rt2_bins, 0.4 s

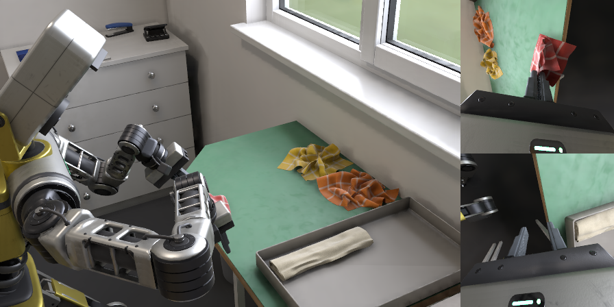R 370 -195 65, 24 9 -97, 97 -3 24, 40. L 417 52 89, 62 -16 -77, -74 20 -64, 3. Base. Camera 20 -1078 875, 35 79 -50, 90 -44 -5

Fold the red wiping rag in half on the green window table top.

0 128 128 128 128 128 128 163 125 130 149 134 154 127 242 128 128 128
